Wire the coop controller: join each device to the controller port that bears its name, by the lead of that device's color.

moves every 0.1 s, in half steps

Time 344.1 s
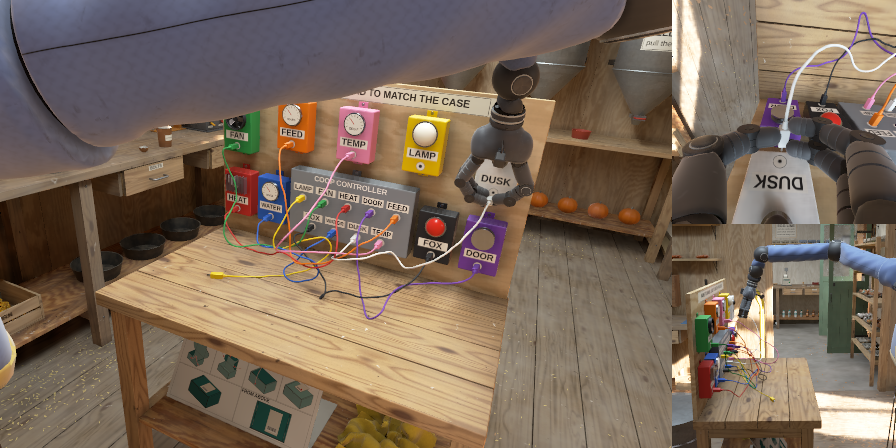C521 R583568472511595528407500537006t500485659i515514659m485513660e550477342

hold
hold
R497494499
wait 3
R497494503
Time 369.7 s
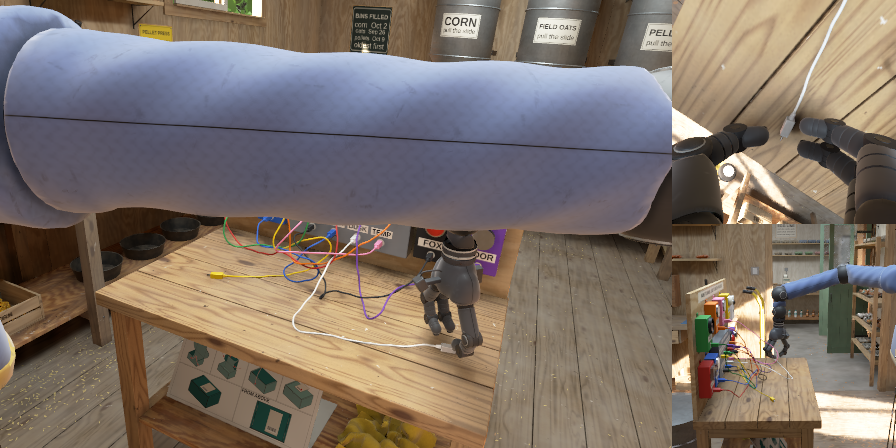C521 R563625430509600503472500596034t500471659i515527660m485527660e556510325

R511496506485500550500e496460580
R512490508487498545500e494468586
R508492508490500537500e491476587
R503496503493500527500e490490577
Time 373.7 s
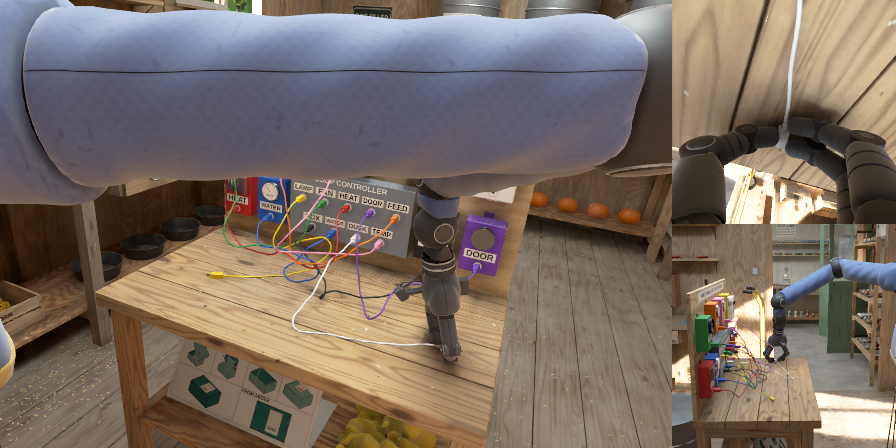C521 R563632432524597499502500600007t500483658i515513658m485512659e555501336

Rt500518489i500486493m500485492
Rm500484492
hold
hold
R497496499
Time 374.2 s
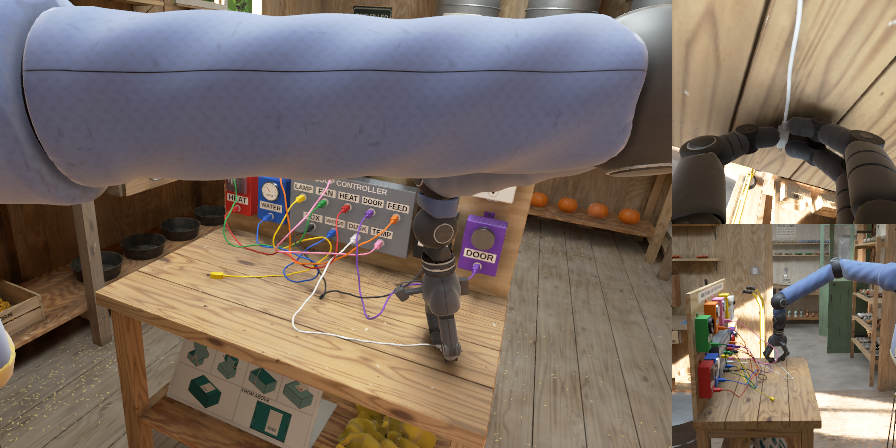C521 R563632432524597499502500600006t500484658i515513659m485512660e555501336

hold
hold
hold
R497498499t500512493i500491495m500489495
Rt500503499i500498499m500497499
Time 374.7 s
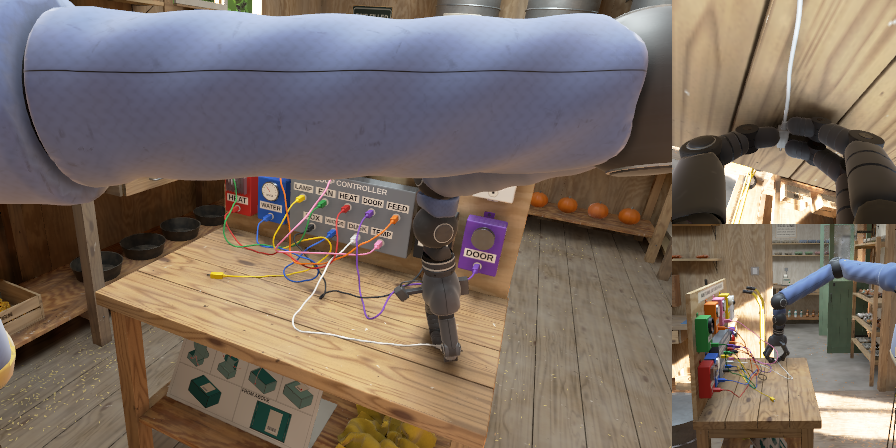C521 R563632432524597499502500600006t500484658i515513659m485512660e555501336

R497498497t500499500i500501500m500501500
Rt500497500i500503500m500502500
Rt500496500i500504500m500504500
Rt500495499i500506500m500507500
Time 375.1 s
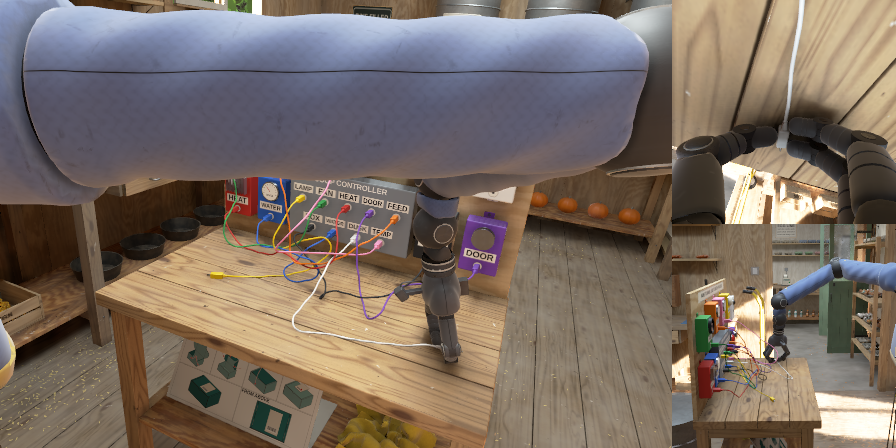C521 R563632432524597499502500600013t500480659i515515658m485515660e555501336

Rt500496500i500507501m500507500
Rt500498500i500507502
Ri500506502m500502500
Rt500501500i500506502
Ri500505503
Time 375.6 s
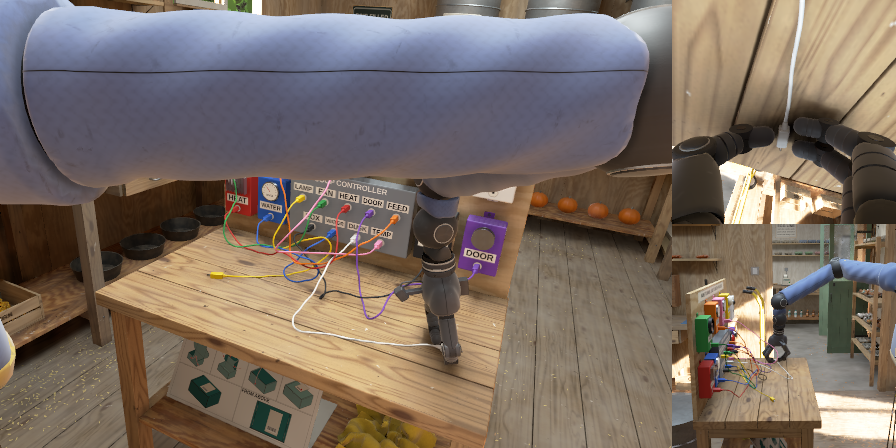C521 R563632432524597499502500600021t500478658i515521659m485521660e555501336

hold
hold
R494498501
R491498500i500503503
R491498500
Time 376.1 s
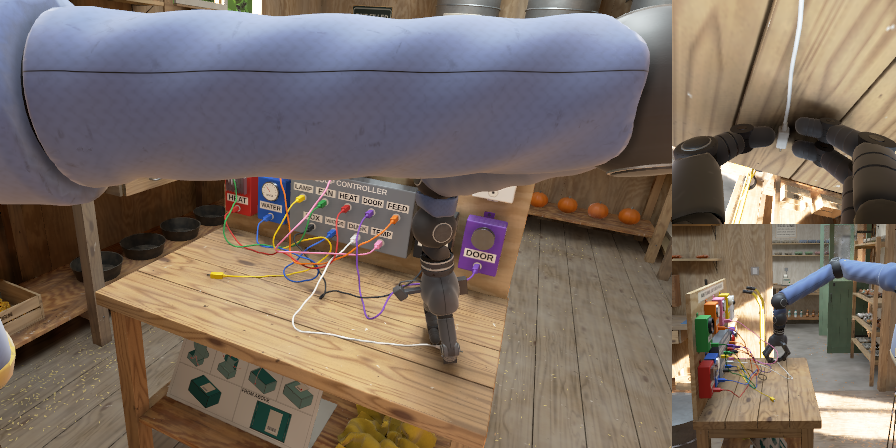C521 R562632432524597499502500600021t500478658i515522660m485521660e555501336

R491500500
hold
Ri500502502
hold
Ri500501502
Rt500505500i500496501m500495500
Ri500495500
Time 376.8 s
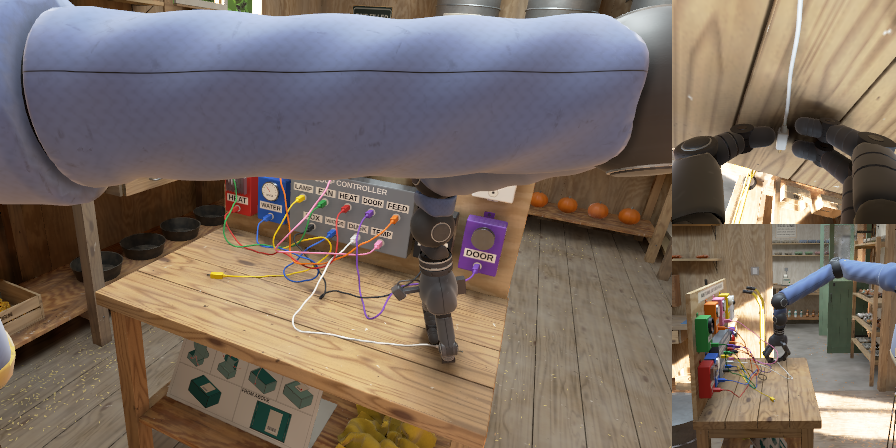C521 R561632432524597500502500600021t500478658i515522660m485521660e555501336

R497502497i500495500m500495500
Rt500503500i500495500m500495500
Rt500503500i500496500m500495500
Ri500496501m500495500
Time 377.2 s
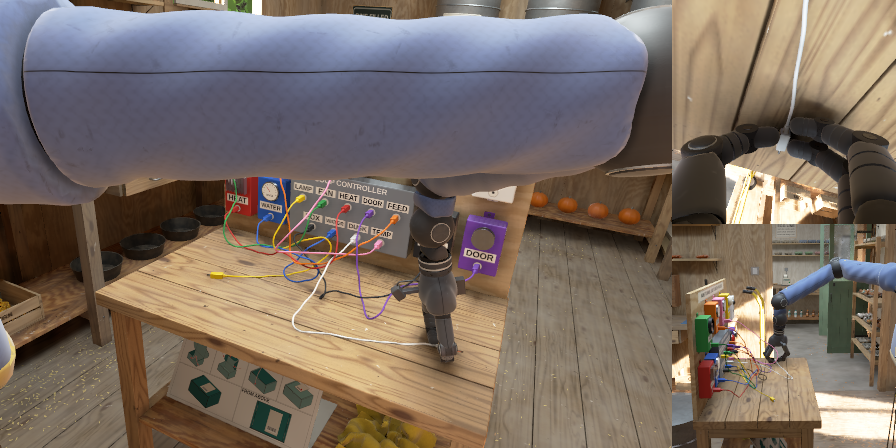C521 R561632432524597499502500600010t500483659i515516659m485515660e555501336

Rt500498500i500496501m500501500
Ri500496501
Rt500502499i500499500m500498499
Rt500510495i500495497m500491496
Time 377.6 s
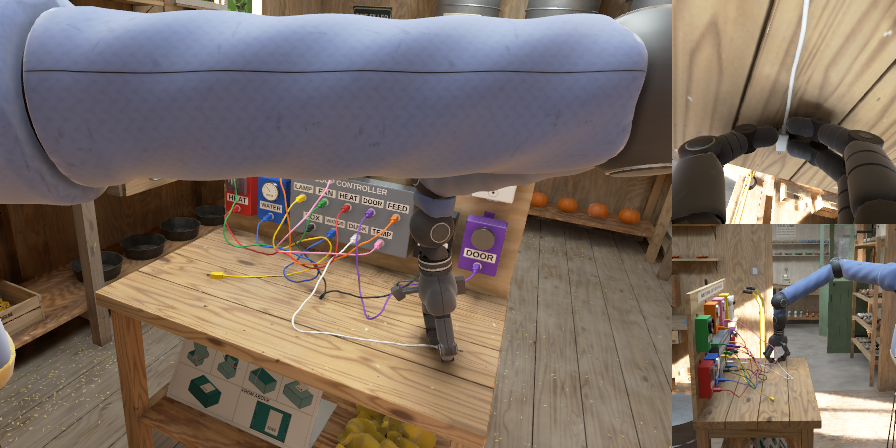C521 R561632432524597499502500600009t500482659i515512659m485514660e555501336

Rt500517490i500490494m500485492
Rt500519488i500487492m500483491
Ri500487493
R497496499
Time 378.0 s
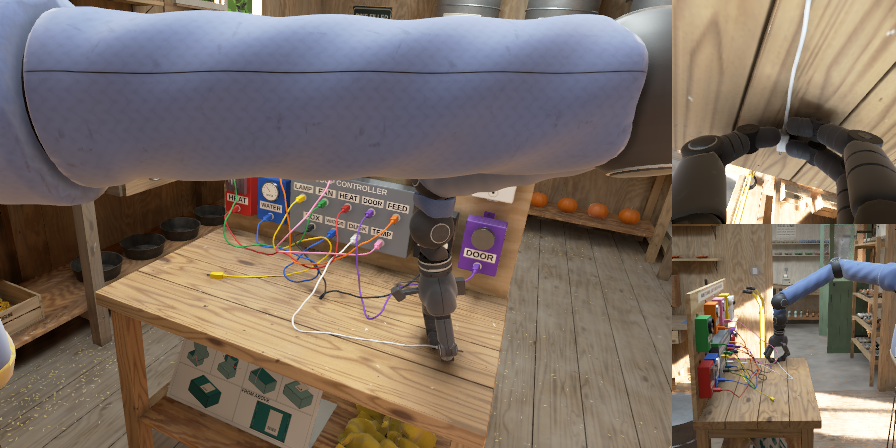C521 R561632431524597499502500600005t500485658i515511658m485513660e555501336

R500484500t500519488
R502470499t500518489
R504448500500490500500t500515491i500491496m500486493
R504426500499478498500t500514491e499472468
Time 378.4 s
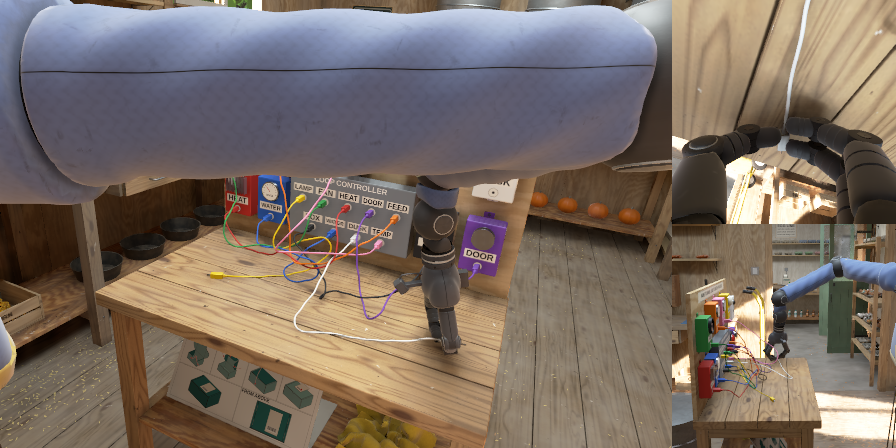C521 R562626432524597500499500600005t500485659i515511659m485513660e555499333

R508402503501464497500e496462458
R514386507501450497500m500486493e495462445
R516380512500444496500t500516490i500489494m500484492e494468448
R517376519500442496500t500518488i500488493m500483491e492466453
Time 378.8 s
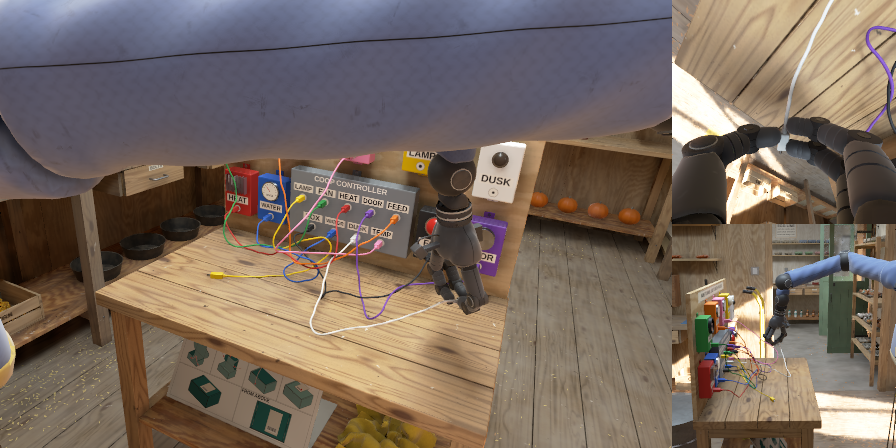C521 R565603433525596510465500594005t500485659i515511659m485513661e554490322

R520378530501442497500t500519487i500487492m500481490e493468464
R522382540503442497500e493472479
R525388550503442497500e493470494
R526396558503442497500t500520487i500487493e494472511
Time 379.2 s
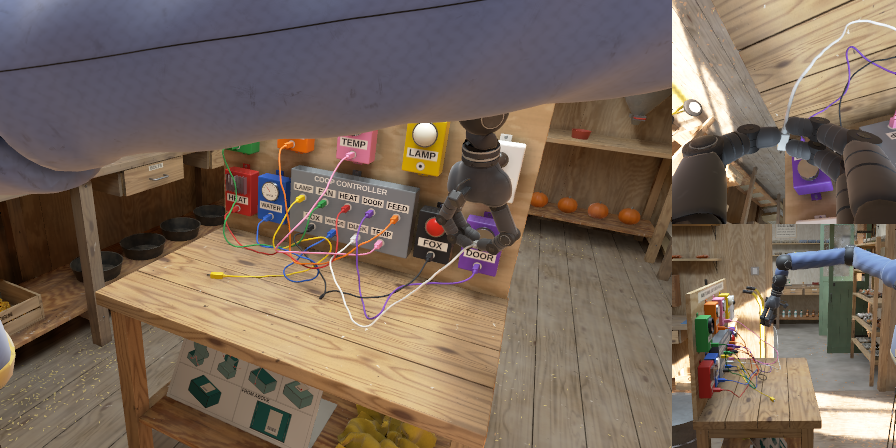C521 R571577442519596521427499569005t500485659i515511659m485513661e552482317

R532418576503442497500e496474535
R537444588505446496500e497478556
R536476587503468497500e497486567
R531500574501490497500e498496573
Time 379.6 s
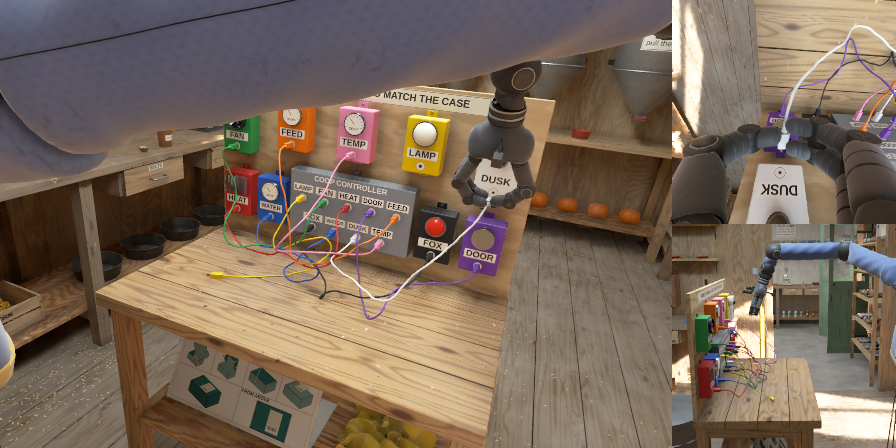C521 R578565458512595529408500539004t500485659i515511659m485513661e551476329

R522506554e499504557
R514504536e499506538
R505500515
Rt500517489i500489494m500483491
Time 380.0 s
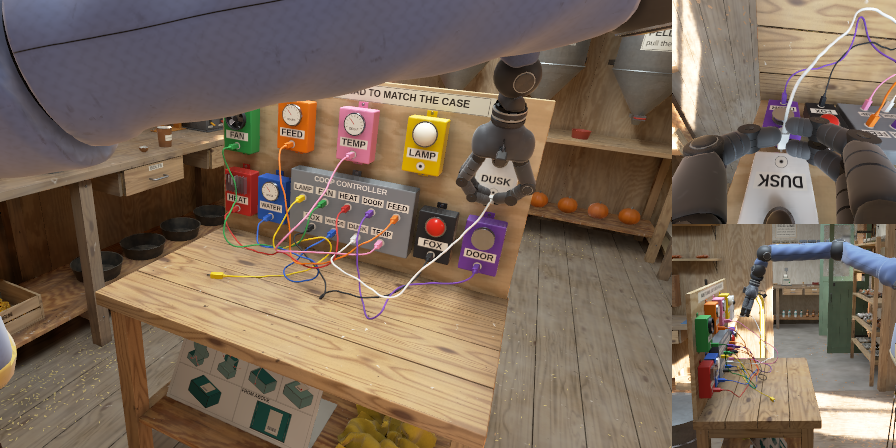C521 R583566470512595529407500537004t500485659i515511659m485513661e550476338

R496496500502500499500t500515490i500491495m500485492
hold
hold
hold
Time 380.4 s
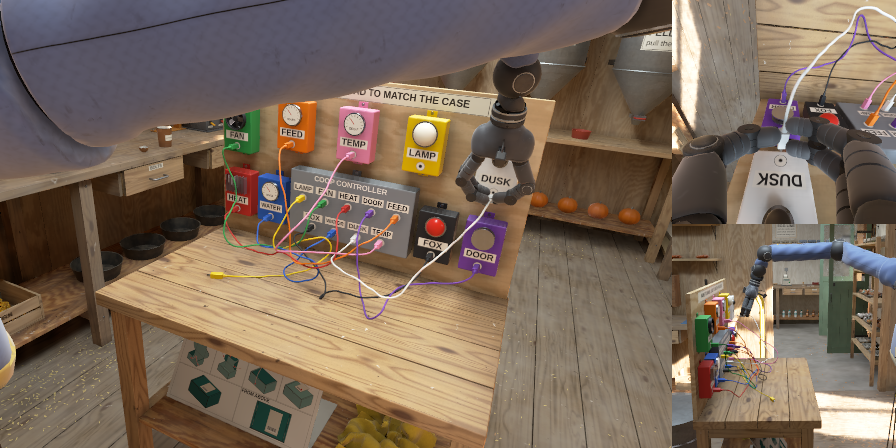C521 R583566470512595530407500537004t500485659i515511659m485513661e550476338

R501498506
R502498514500498500500
R504498518
R504500518499498498500
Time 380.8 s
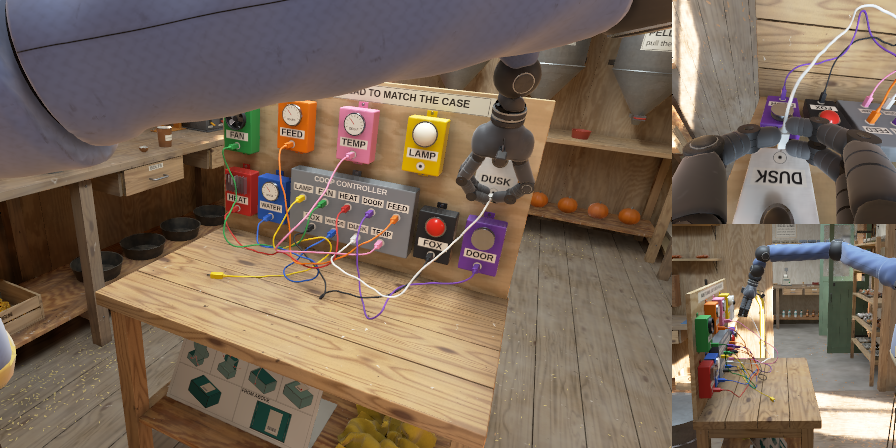C521 R583567472511595530407500536004t500485659i515511659m485513661e550476341

R501498513
R501496508
R501494506
R499496507
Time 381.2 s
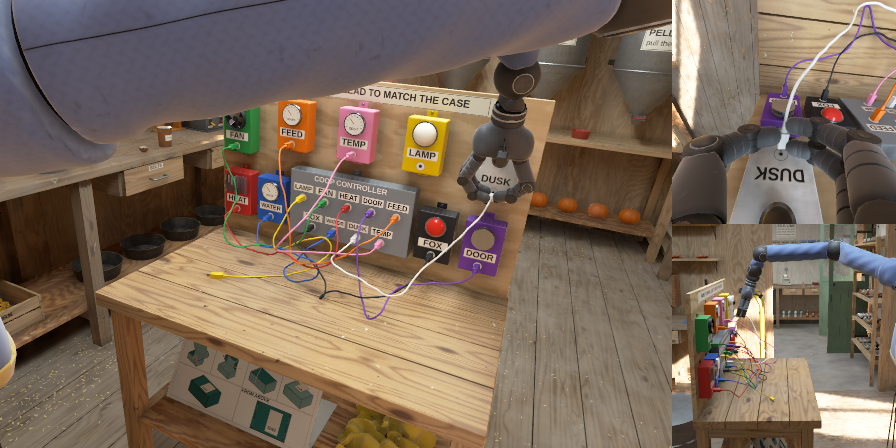C521 R585567475512595529407500536004t500485659i515511659m485513661e550476343

R500496511t500517489i500489494m500484491
R501496513t500519487i500487493m500482490
Rt500520486i500486492m500481489
R502498510
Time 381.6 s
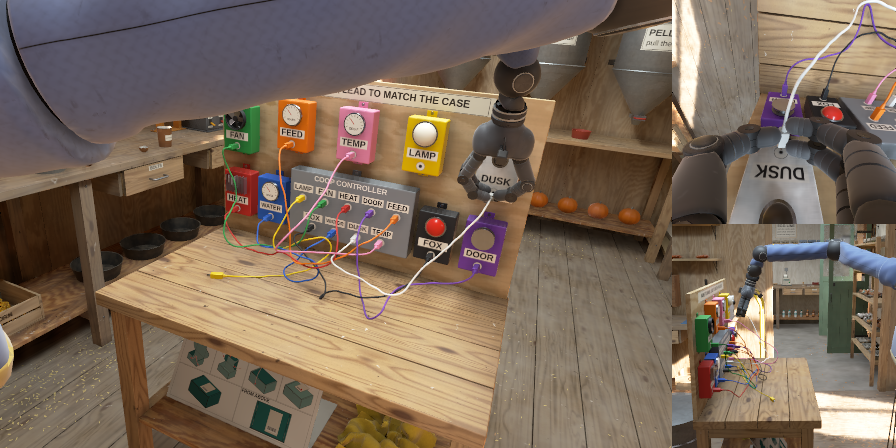C521 R585567475512595529407500536004t500485659i515511659m485513661e550476344

hold
hold
R497498499
R491496491
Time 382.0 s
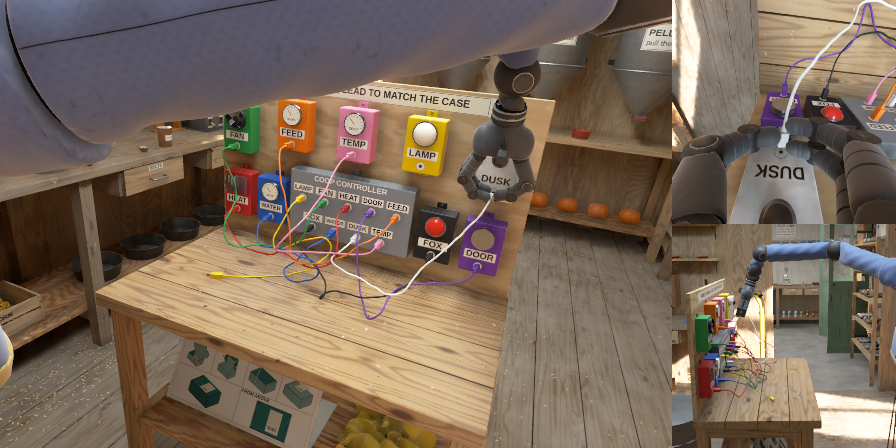C521 R585567475512595530407500536004t500485659i515511658m485513661e550476344

R491496484
R490492483t500517489i500489495m500483491
R492492486t500515490i500491495m500485492
hold
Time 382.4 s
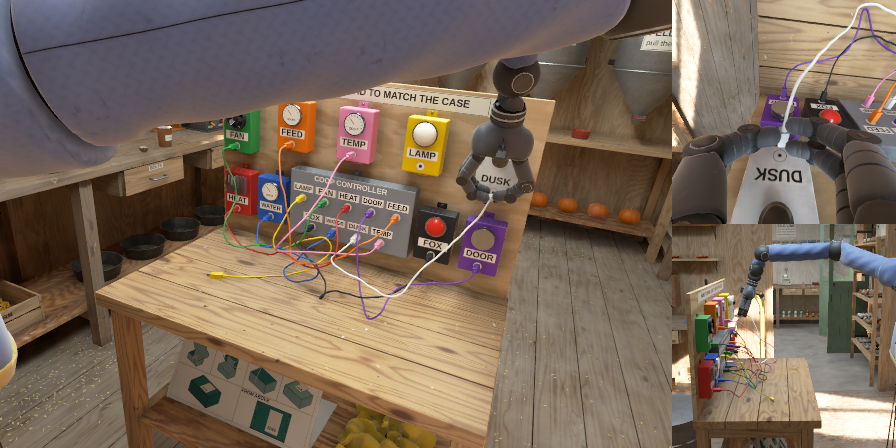C521 R584567473512595530407500536004t500485660i515511659m485513661e550477341

Ri500490495
hold
hold
hold
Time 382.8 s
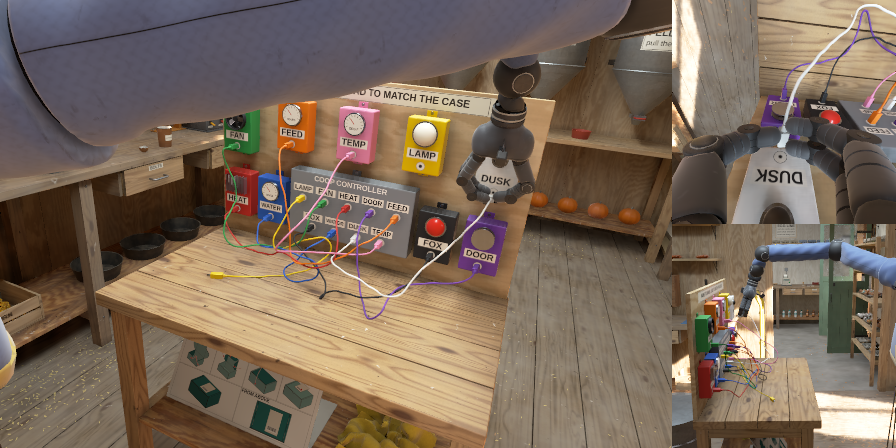C521 R584567473512595529407500536004t500485660i515511659m485513662e550477341

R495492498500498500500
R496488500502494499500
R499490507e499498507
R502496510e498498514
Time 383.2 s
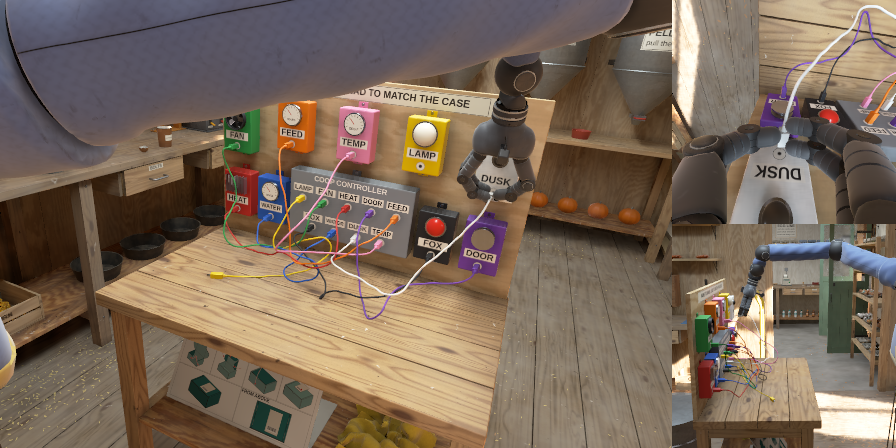C521 R584566473511595530406500533004t500485660i515511659m485513662e550476340

R501498513
R500496511
R500496509
R500496504
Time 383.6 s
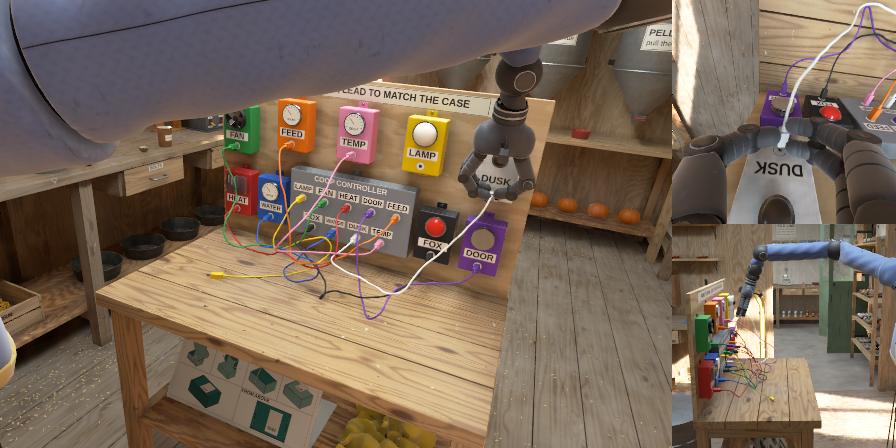C521 R585566475511595530406500533004t500485660i515511659m485513661e550475343

R500496504t500517489i500489495m500484491
Rt500519487i500487493m500482489
Ri500488494m500483490
Ri500487493m500482490
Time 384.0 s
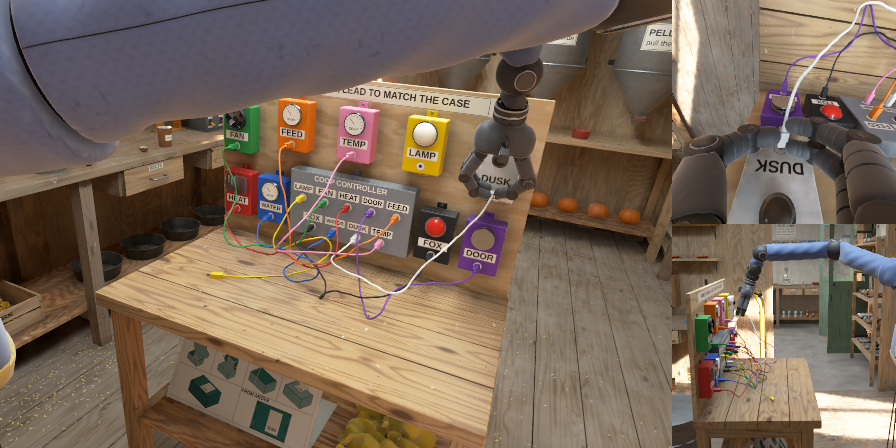C521 R585566476511595531406500533004t500485660i515511659m485513661e550475343

Rt500521486i500486492m500481489
R497498503
R499498507
R500498509
R500498511
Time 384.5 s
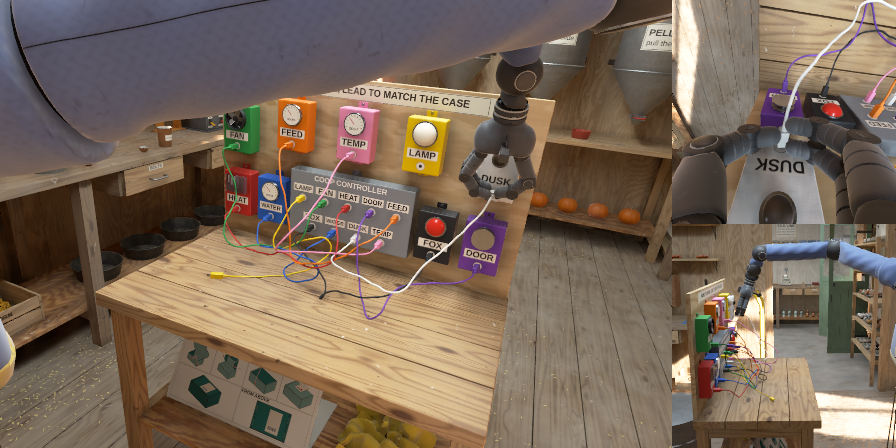C521 R586566477511595531406500534004t500485660i515511659m485513661e549476345

R501496513
R502496514
R503498516
R504496520
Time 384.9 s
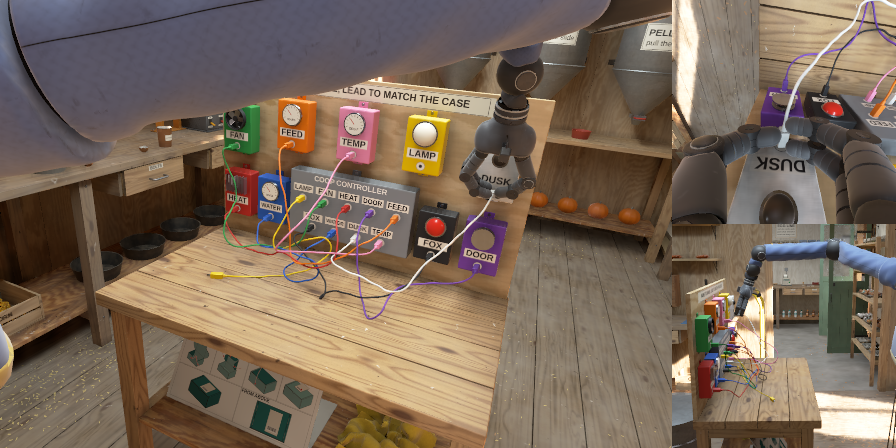C521 R586566478511595531406500533004t500485660i515511659m485513661e549476346

R504496518
hold
hold
R499494503
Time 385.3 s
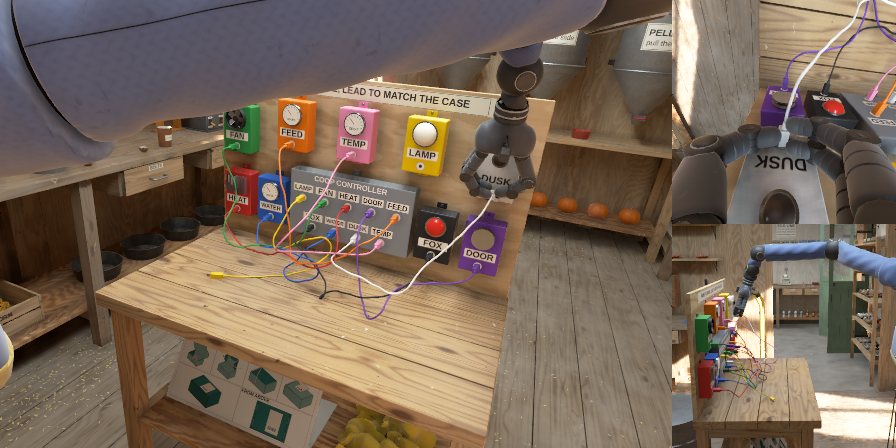C521 R586566478511595530406500534004t500485660i515511660m485513662e549476347

R497494499t500516489i500489493m500485491
R497494497t500503495i500502497m500498495
Rt500489499i500513500m500511498
Rt500485501i500515501m500514499
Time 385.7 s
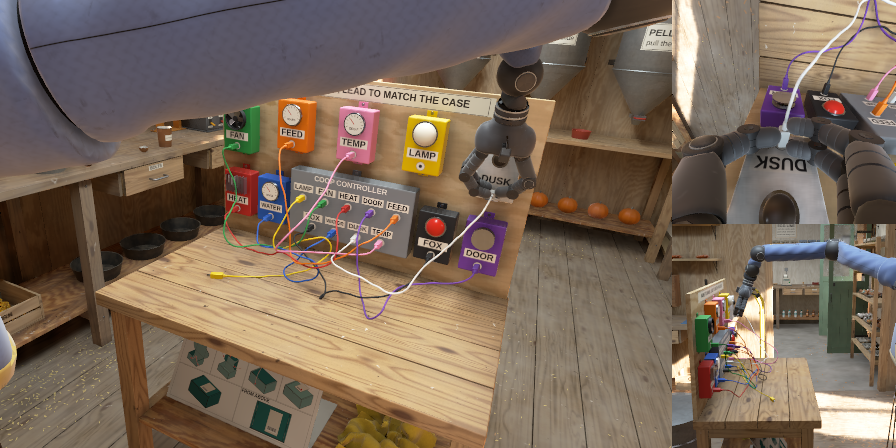C521 R587566479511595531406500533005t500485658i515512658m485513660e549476346

R495490498t500483502i500515502m500515501
R491488491t500492501i500508501m500508501
R487482482t500499499i500503500m500503500
R480470465
